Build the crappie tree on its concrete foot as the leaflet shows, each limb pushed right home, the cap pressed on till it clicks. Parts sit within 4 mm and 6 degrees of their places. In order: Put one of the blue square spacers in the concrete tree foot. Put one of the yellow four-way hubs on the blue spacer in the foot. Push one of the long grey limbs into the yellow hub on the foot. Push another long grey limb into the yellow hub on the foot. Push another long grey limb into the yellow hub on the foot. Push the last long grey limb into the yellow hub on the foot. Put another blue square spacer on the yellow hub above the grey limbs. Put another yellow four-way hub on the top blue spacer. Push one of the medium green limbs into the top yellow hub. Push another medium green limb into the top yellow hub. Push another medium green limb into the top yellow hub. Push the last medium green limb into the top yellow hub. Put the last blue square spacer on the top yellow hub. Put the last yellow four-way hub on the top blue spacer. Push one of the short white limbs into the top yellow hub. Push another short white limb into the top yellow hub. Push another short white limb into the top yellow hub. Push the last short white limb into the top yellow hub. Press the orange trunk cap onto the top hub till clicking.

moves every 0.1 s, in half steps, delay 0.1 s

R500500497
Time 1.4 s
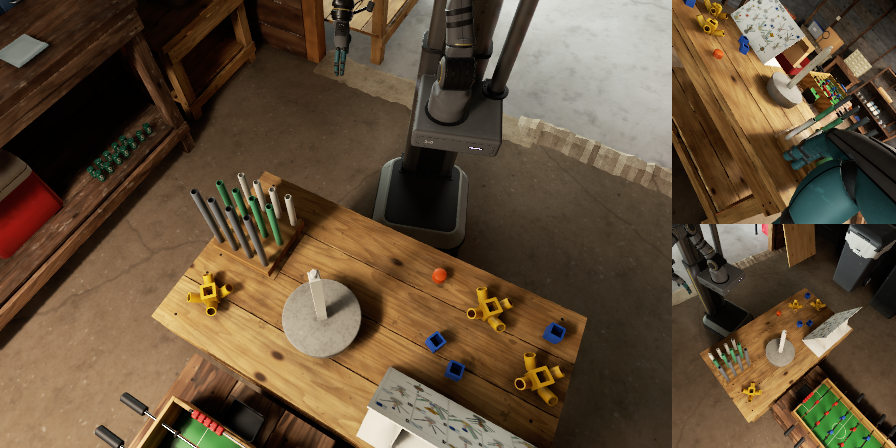C560 R498721520500600500480500402080t513490603i518589604m503590605e578674548

hold
Re500490484
hold
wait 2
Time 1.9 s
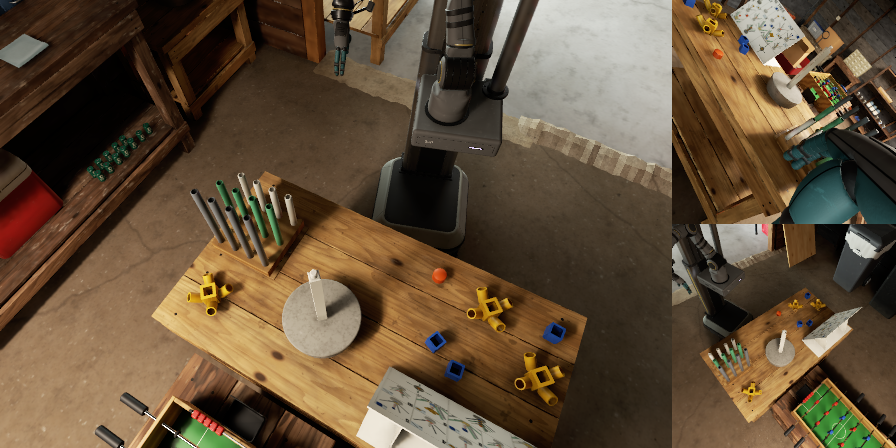C560 R498721520500600500480500402080t513490603i518589604m503590605e578673547

hold
B503501498
B512504492
B524508483
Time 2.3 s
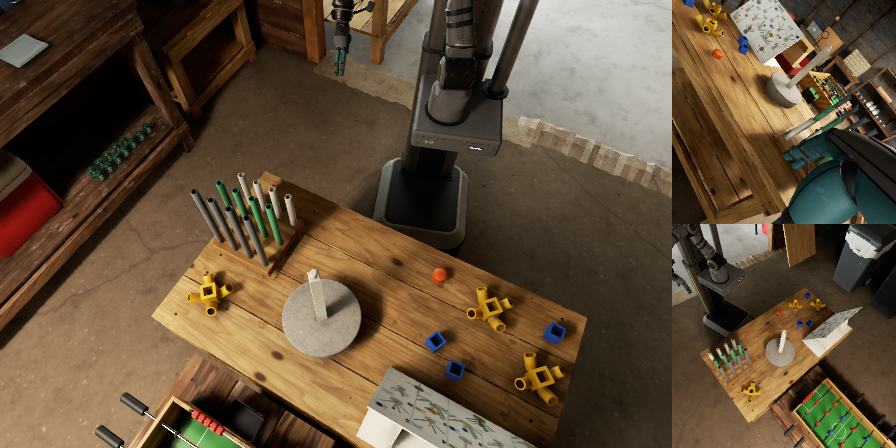C560 R498721520500600499479499402080t513490603i518589604m503590605e578673546

B536511475
B546513469
B553515464
B558517460
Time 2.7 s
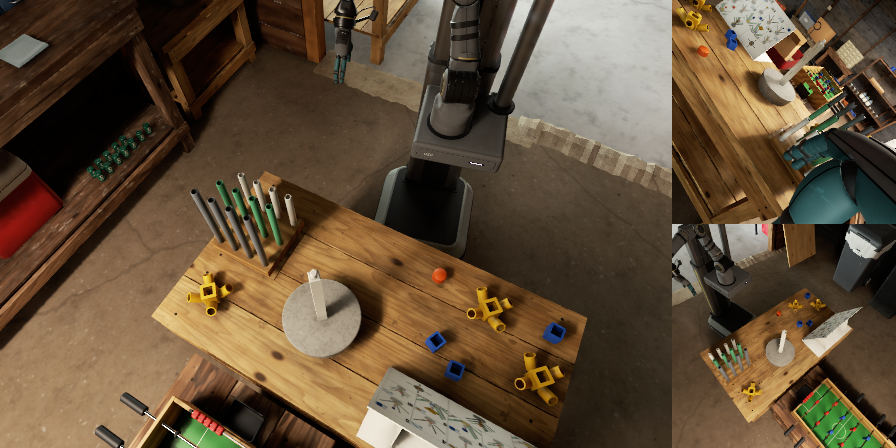C560 R498722509500600500472500404080t513490603i518589604m503590605e580673532

B561518458
B562518458
B559517460
B554515463
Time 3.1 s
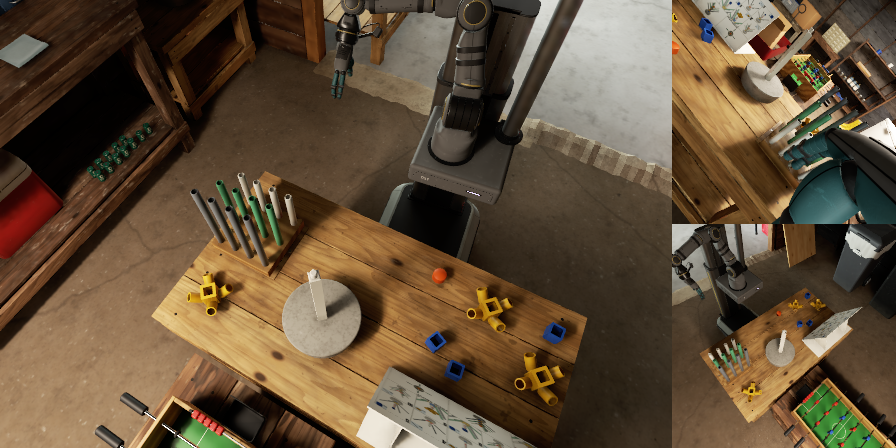C560 R498721493500600500460500408080t513490603i518589604m503590605e582673506

B546513468
B536511475
B525508483
B513505491
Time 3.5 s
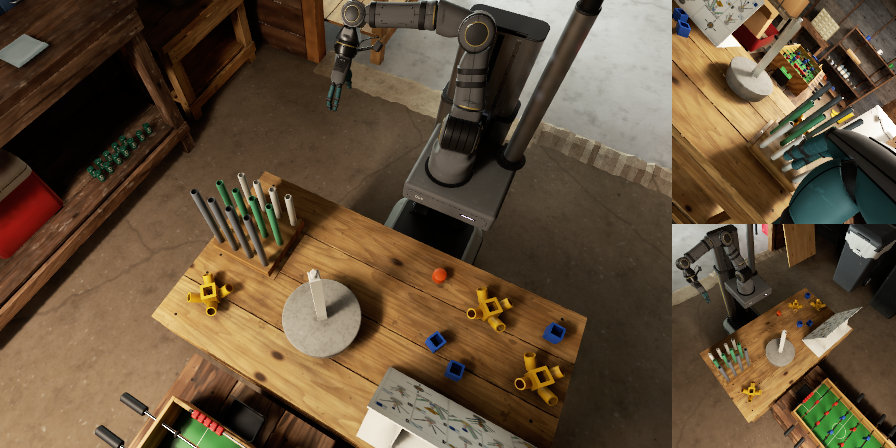C560 R496721482500600500453500412080t513490603i518589604m503590605e581673486

hold
hold
hold
hold
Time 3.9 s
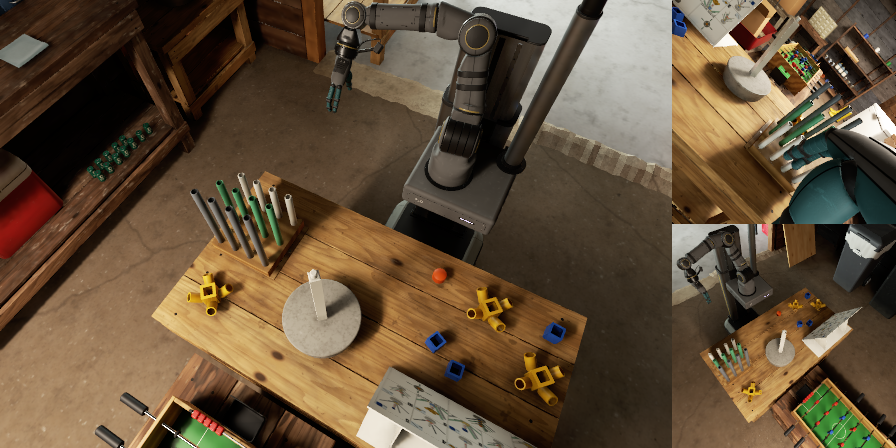C560 R496721481500600500451500413080t513490603i518589604m503590605e581673482

hold
hold
R507508475502500496500t500503501i500497501m500497500
R513516449501500492500t500509501i500491501m500491500
R523524421503500488500t500503501i500496501m500499500
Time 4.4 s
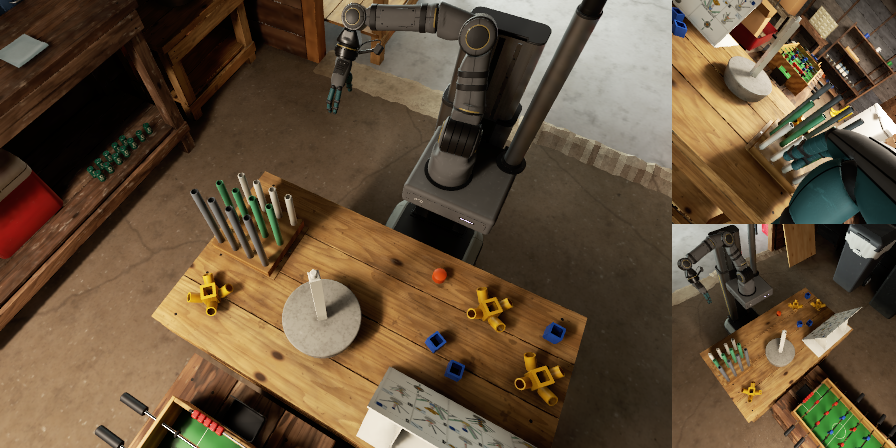C560 R496722480500600500451500413080t513490603i518589604m503589605e581673482

R529528403504500486500t500508502i500495501m500497500
R533532390503500484500t500503500i500498500m500496500
R535536384503500484500i500496500m500495500
R535536384503500484500m500495500
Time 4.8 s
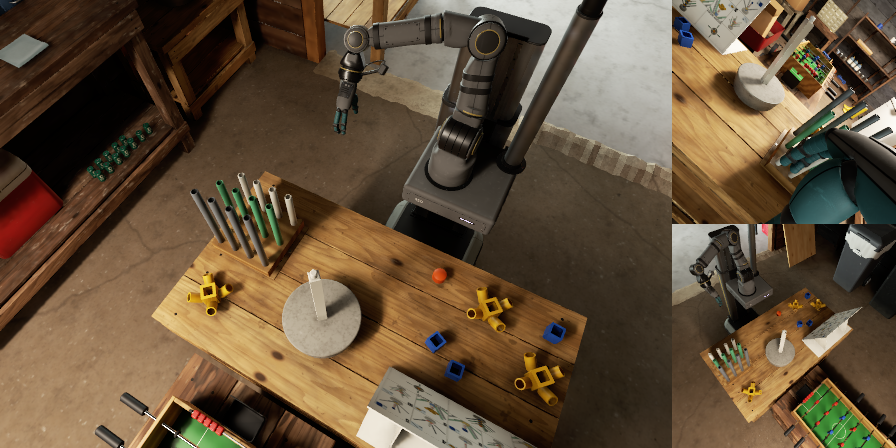C560 R501727464508600502451506413072t513498606i518581606m503584605e584670475

R535534384503500484500i500501500m500499500
R535532384501500483500t500505501i500497500m500497500
R536534383500500485500t500501500i500499500m500499500
R536534383500500485500t500503500
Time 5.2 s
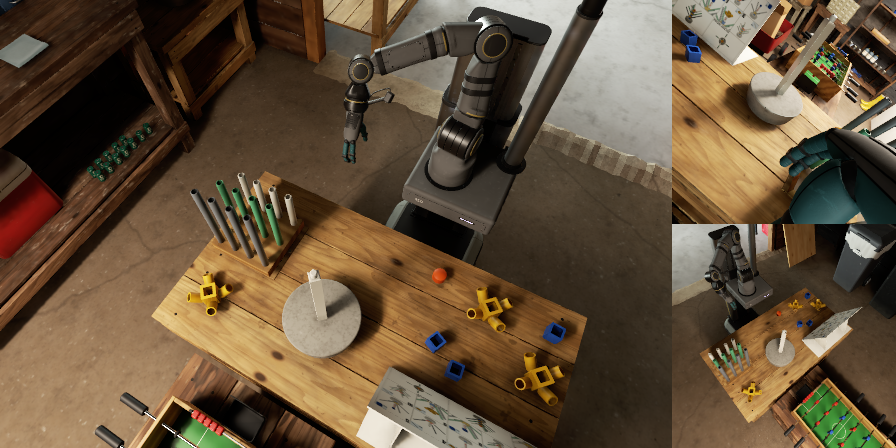C560 R509734441520598504452513413065t513501605i518578606m503579605e585669472

R536534383500500485500t500509500i500496500m500497500
R535534384497500486500t500499500i500501500m500500499
R535534384497500486500m500501500
R535534384497500486500t500494499
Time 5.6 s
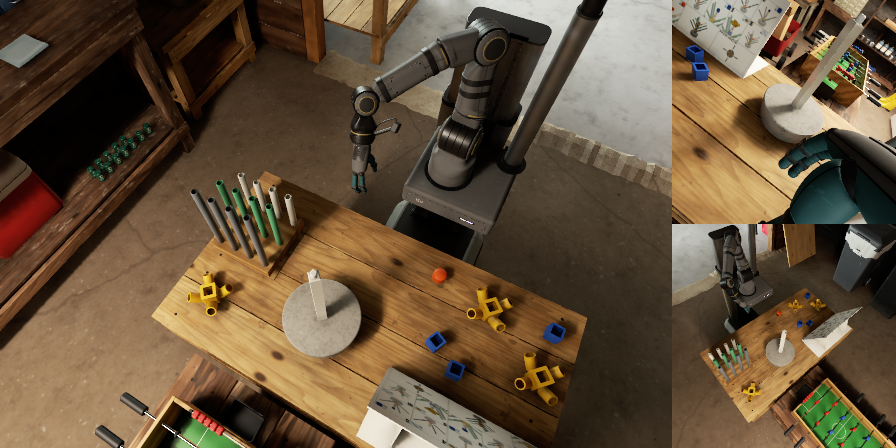C560 R515740420529596504454517413060t513504605i518577606m504577605e582668468

R536534383497500486500t500497499
R537534385495500487500
R537534385495502487500
R537534385495502487500
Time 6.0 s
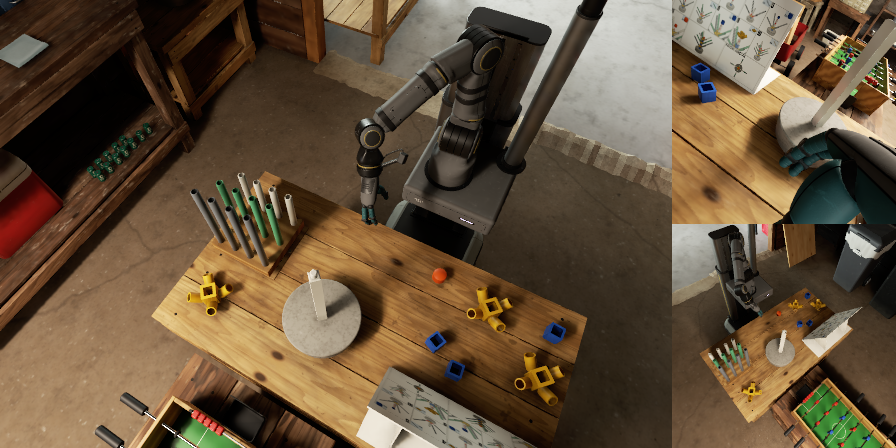C560 R522746399537593503456520413066t513500604i518579606m503579605e576666459

R537536385495502487500
R537536385494500489500
R539536386493500491500
R539536386491500490500
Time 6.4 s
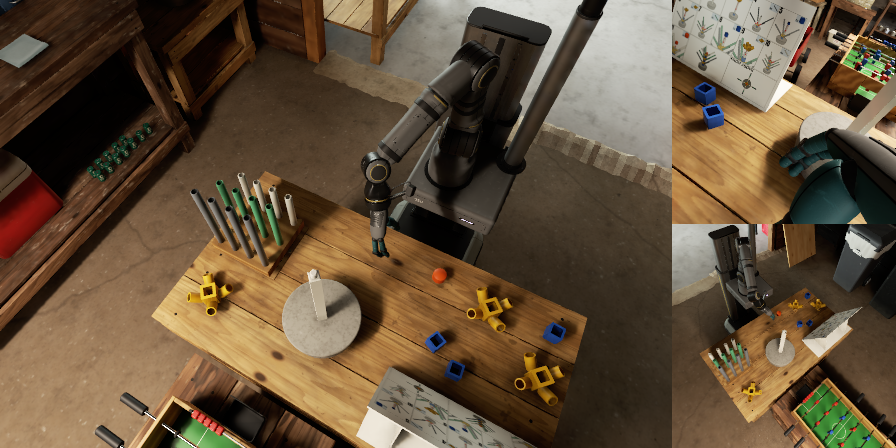C560 R528752381544590501457522413066t513500604i518579606m503579605e571666445

R540538387490502489500
R540540389490502489500
R540540389489502491500
R542540389489502491500
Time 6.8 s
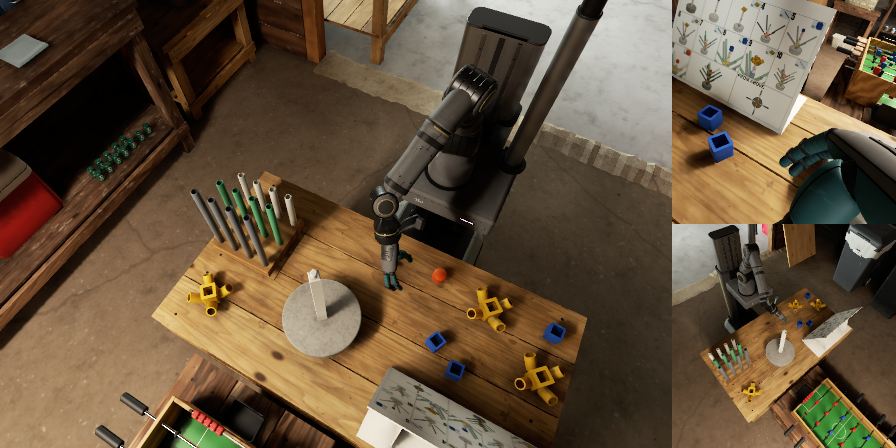C560 R536759361550587497458521412066t513500604i518579606m503579605e568670431

R543542390486500492500
R544544393483500493500
R546546394483502493500
R547548396483502495500e496550433
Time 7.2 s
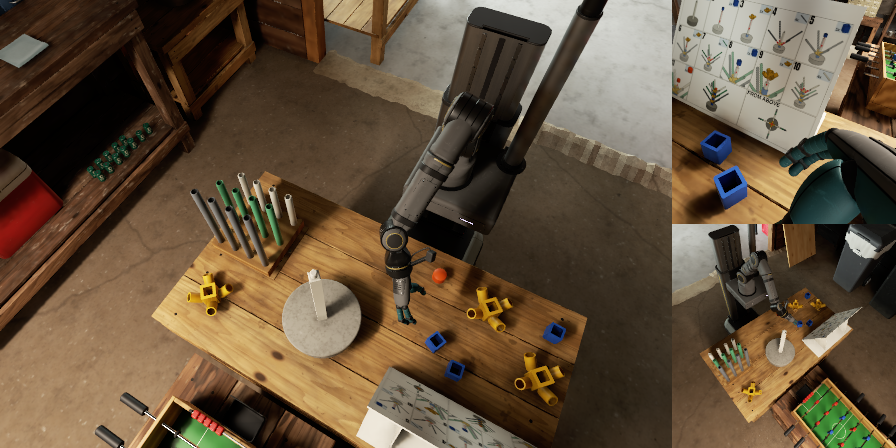C560 R545767339555583490459517410066t513500604i518579606m503579605e566676417

R548550399481502494500e497554436
R549552403478502495500
R545552411477504497500
R538544427478504499500
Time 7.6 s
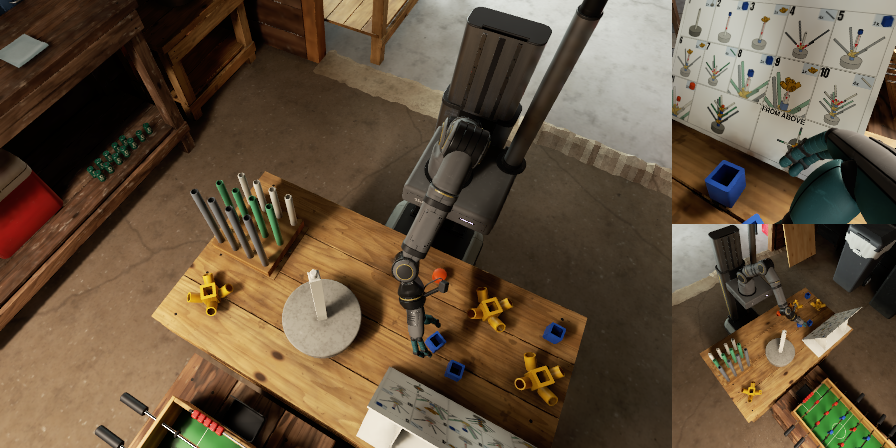C560 R554777320559579481458509409066t513500604i518579606m503579605e565686406

R530534446483502499500
R516520468488502502500
hold
hold
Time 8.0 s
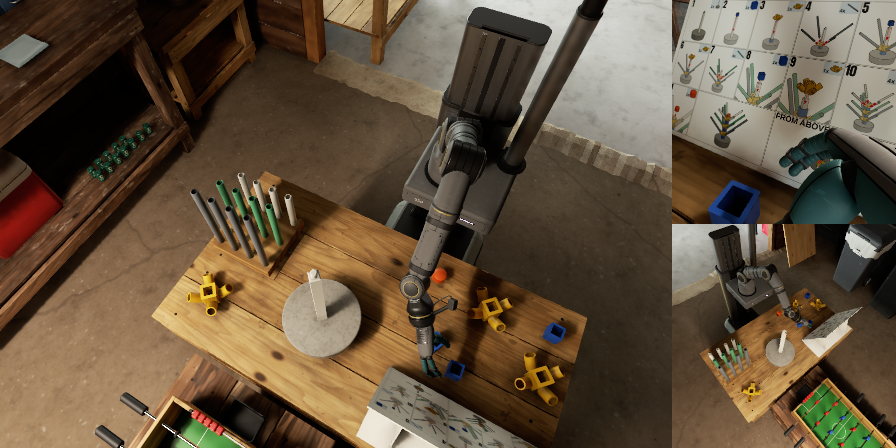C560 R559783311558577473457501410066t513500604i518579606m503579605e564693400

hold
R497498501500500500500
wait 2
R513512495
R528526490
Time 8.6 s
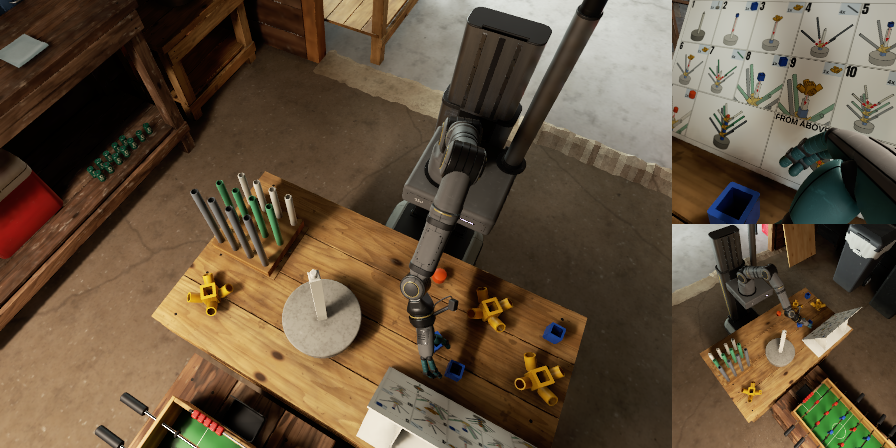C560 R559783311558577473457500410066t513500604i518579606m503579605e564694399

R536536487
R534536487
R532536488
R528534490
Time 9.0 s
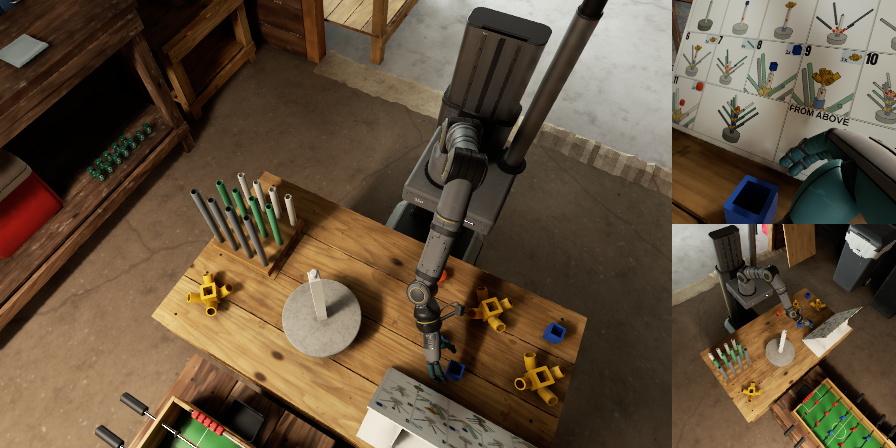C560 R564787309558577473457500410066t513500604i518579606m503579605e566697397

R518522493
hold
R500502500498500499500
hold
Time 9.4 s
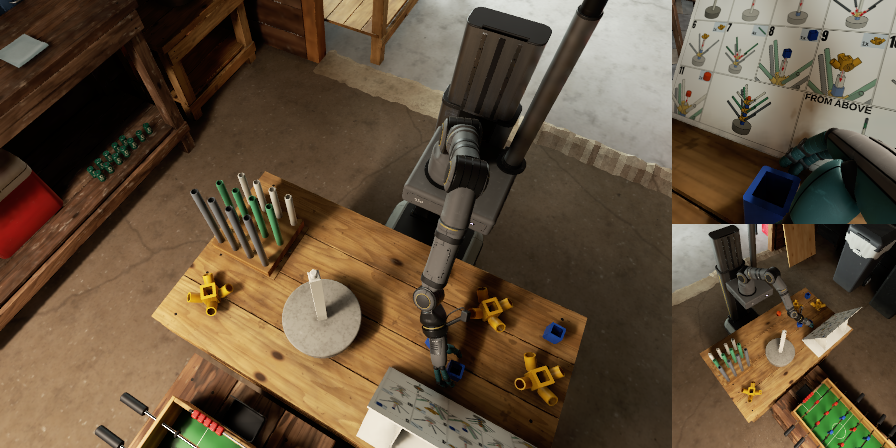C560 R568793307558577473457500410066t513500604i518579606m503579605e567700395

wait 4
R498498499
hold
R497498501
hold
hold
Rt502512501i500492501m500492500
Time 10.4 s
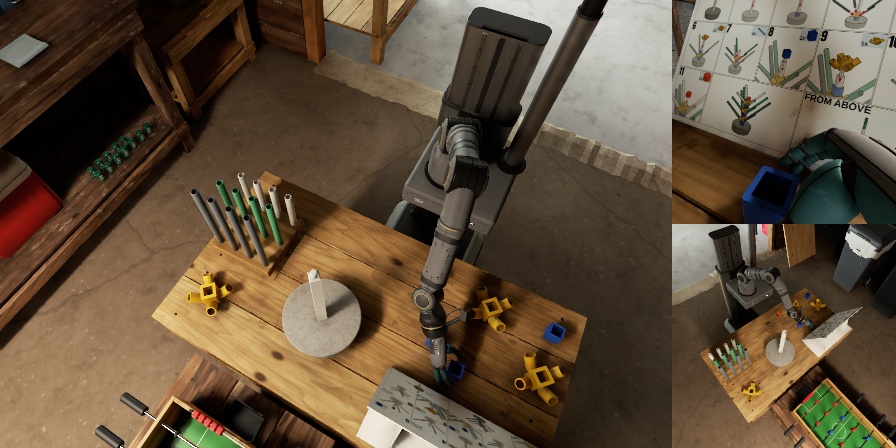C560 R568793307558576472457500410066t513500604i518579606m503579605e567701395

Rt502515501i501491501m500493501
Rt502515501i501491501m500493501
Rt501512500i500491500m500494501
Rt501508499i500491500m500493500
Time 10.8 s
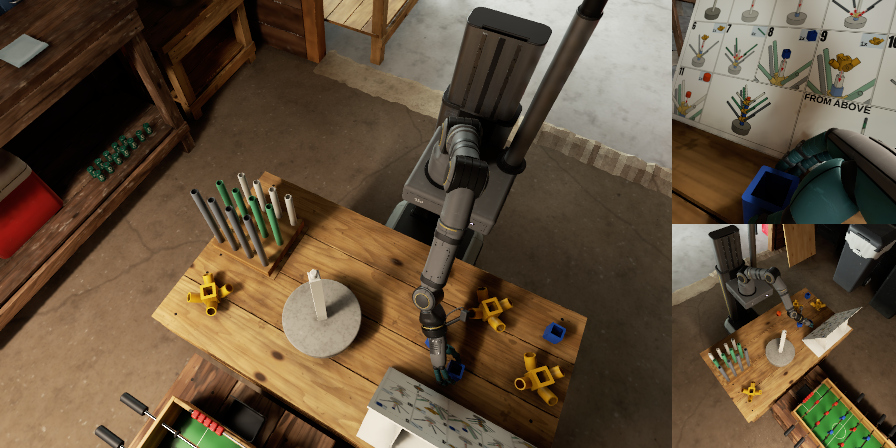C560 R568793307558576472457500410046t514512605i518571607m504572606e567701395

Ri499491499m500493499
Rt501504499i499491499m500493499
Ri499491499m500494500
Rt500506499i500491499m500494500
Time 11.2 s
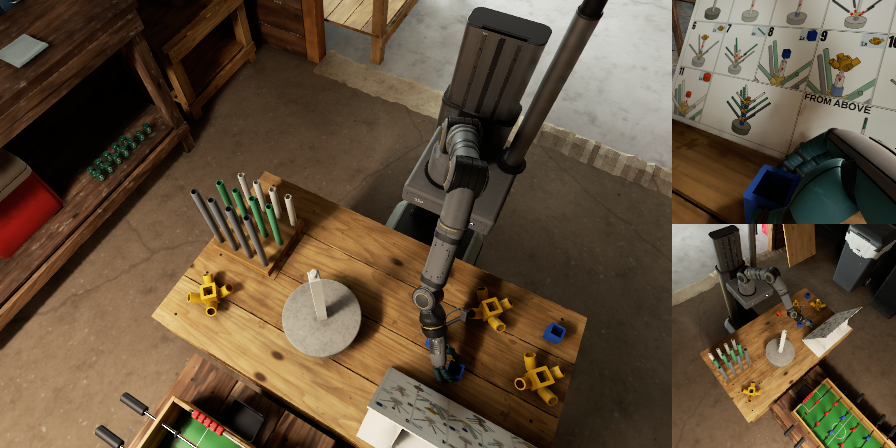C560 R568793307558576472457500410035t515517605i518564607m504565606e567701395

Rm499494500
Rm499494499
Ri500494499
hold
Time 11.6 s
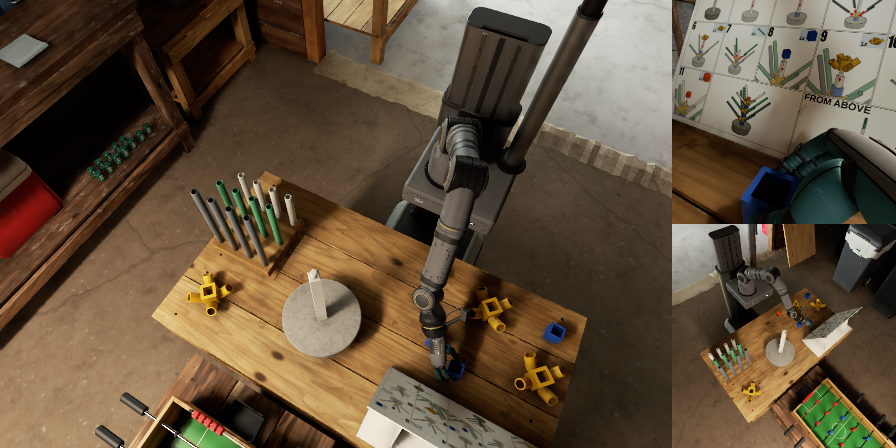C560 R568793307558576472457500410034t515514605i518561607m503561606e567701395

R498496499
R498482499
R500466500
R499456502
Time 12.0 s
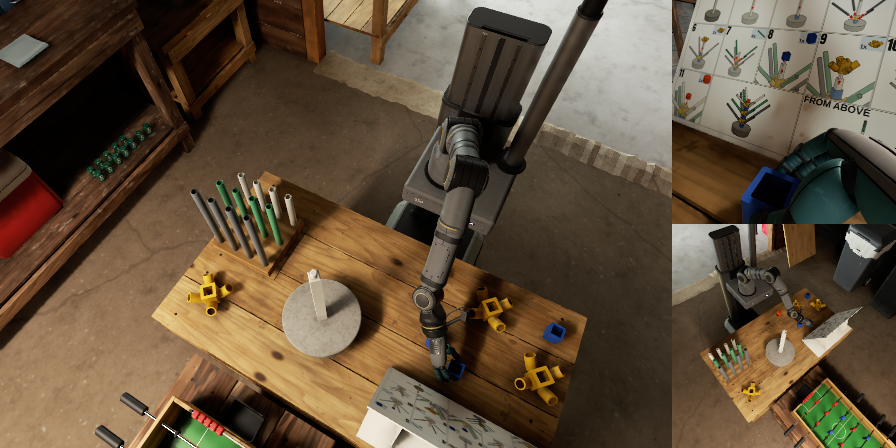C560 R568791307558576472457500410034t515514605i518561606m502561606e567700395

R499458502
R498470499
hold
hold
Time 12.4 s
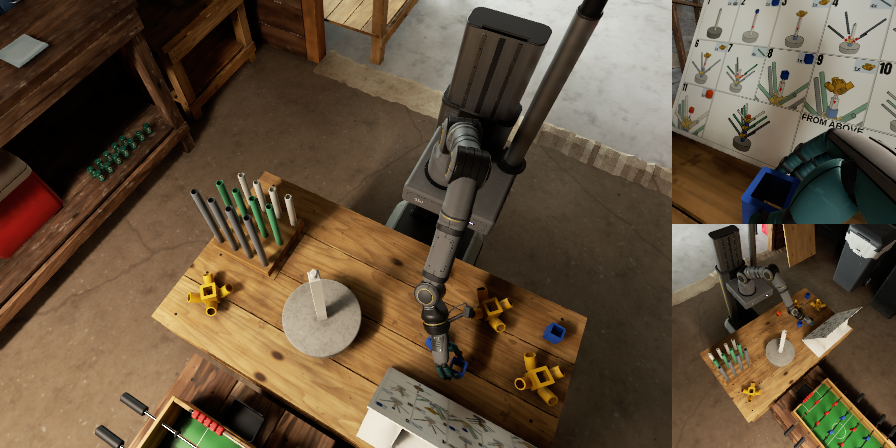C560 R568785307558576472457500410034t515514605i518561606m502560606e567696397

hold
R484478506500502500500
R468452512501506498500
R450424520501510498500
R439408524501514498500
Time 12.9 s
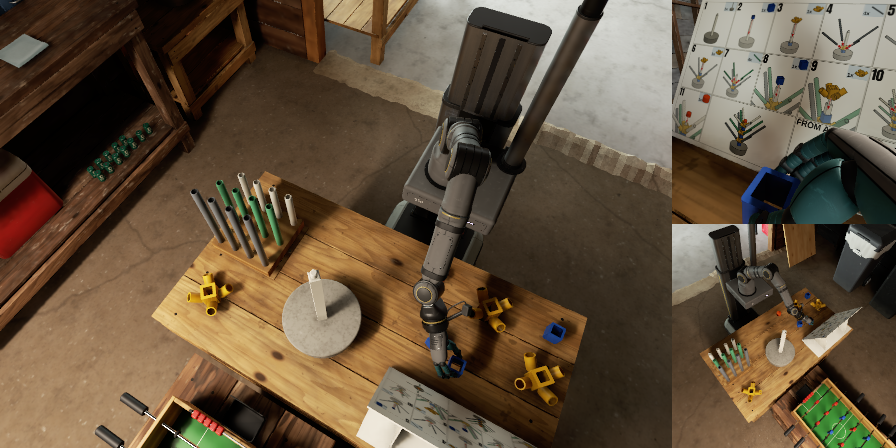C560 R567783308558576472456500410034t515514605i518561606m502560606e567693399

R430400526498516499500
R426396529498518499500
R424396530499518502500
R424396530499518502500
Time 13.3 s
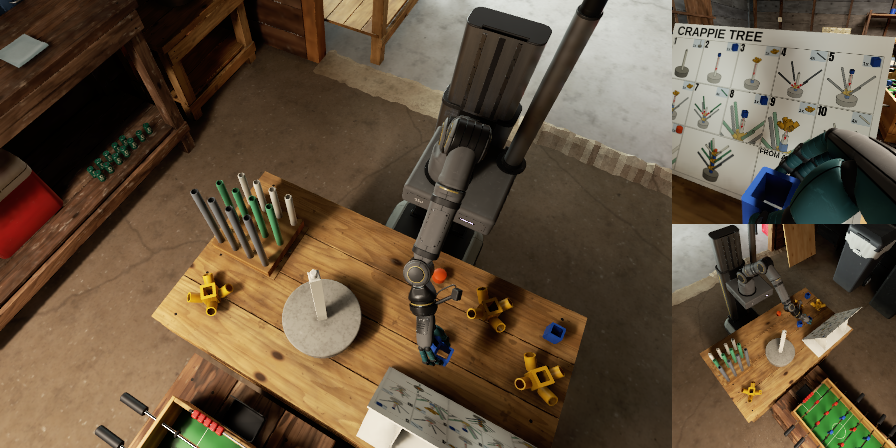C560 R554764312555576465447500415034t515514605i518561606m502560606e566683409

R424400530499518502500
R422400529499520502500
R419402530499520502500
R417402531499522502500
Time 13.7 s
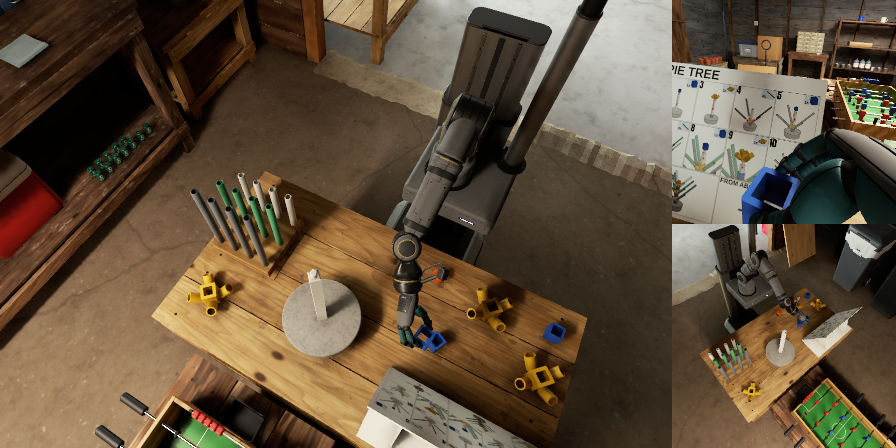C560 R540746318550576459438499422034t515514605i518561606m502560606e567676418

R416404533499522502500
R413406534498522504500
R413410534498524504500
R411412535500524504500
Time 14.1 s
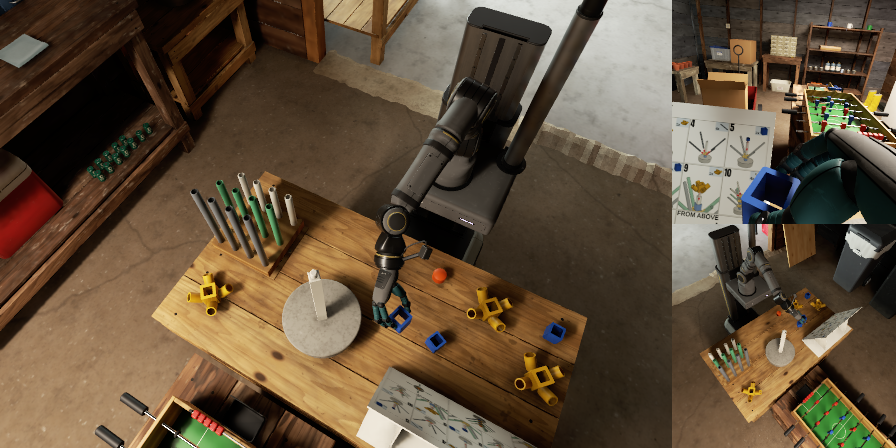C560 R525728324543576452428497431034t515514605i518561606m502560606e568672425

R408416536501526503500
R405420537501528503500
R400426539499530502500
R397432540499530502500e491508485
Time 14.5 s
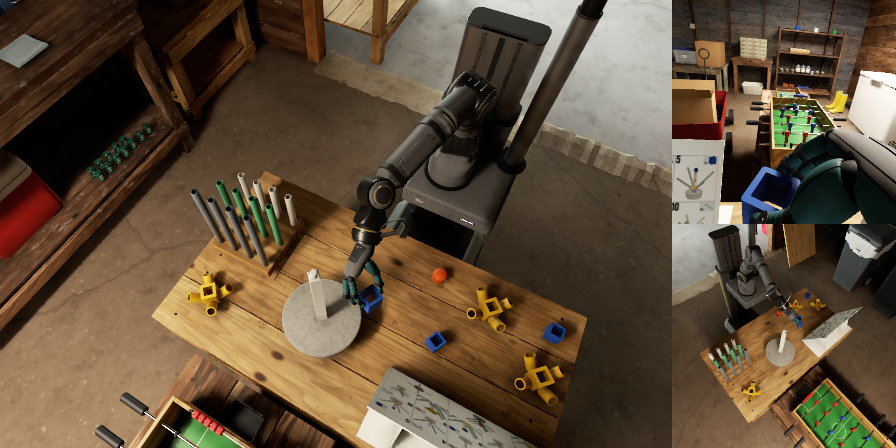C560 R508713330533577446418496443034t515514605i518561606m502560606e567671428

R395444542503532499500e486514477
R398456539503532497500
R409474534502530494500
R427490527502526494500
